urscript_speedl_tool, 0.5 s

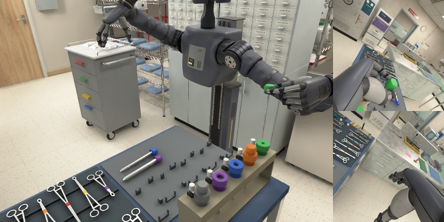R -203 196 976, 0 100 0, -83 0 -56, 96, tips 15 -12 123, 21 106 124, 4 106 125, -13 107 122, -28 104 102. L 280 263 613, -82 26 51, 54 7 84, 12, tips 15 -27 124, 16 -64 125, 6 -45 63, -10 -43 56, -22 -42 51. Base. Camera 590, -1 46 89, 100 3 0

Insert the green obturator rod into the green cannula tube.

speedl(in_tool([0.000, 0.000, 0.000, 0.00, 0.00, 0.00]), a=5) # right
rq_move(0) # right
set_thumb([0.000, 0.000, 0.000]) # right
set_index([0.000, 0.000, 0.000]) # right
set_middle([0.000, 0.000, 0.000]) # right
set_ring([0.000, 0.000, 0.000]) # right
set_little([0.000, 0.000, 0.000]) # right
speedl(in_tool([-0.020, -0.007, -0.015, 0.10, 0.08, -0.14]), a=5) # left
rq_move(255) # left
set_thumb([0.000, 0.000, 0.000]) # left
set_index([0.000, 0.000, 0.000]) # left
set_middle([0.000, 0.000, 0.000]) # left
set_ring([0.000, 0.000, 0.000]) # left
set_little([0.000, 0.000, 0.000]) # left
set_base([0.000, 0.000, 0.000])
